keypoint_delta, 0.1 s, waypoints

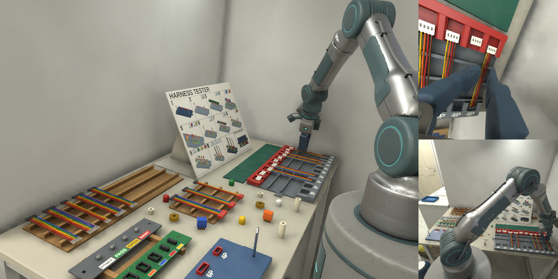R 435 426 1307, 9 95 31, 42 -32 85, 16. Base. Camera 466, 3 31 95, 100 -8 0

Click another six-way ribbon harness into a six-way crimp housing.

R471482469489504487484497513 B500500500
